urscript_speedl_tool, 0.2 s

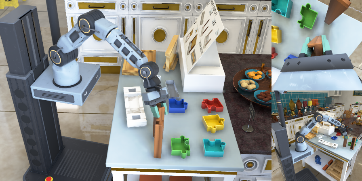R 104 899 1110, 26 86 -44, -86 0 -52, 30. Base. Camera 1909, 0 58 82, 100 0 0

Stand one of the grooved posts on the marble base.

speedl(in_tool([0.022, 0.000, -0.038, 0.00, 0.00, 0.00]), a=5)
rq_move(254)
set_base([0.000, 0.000, 0.00])
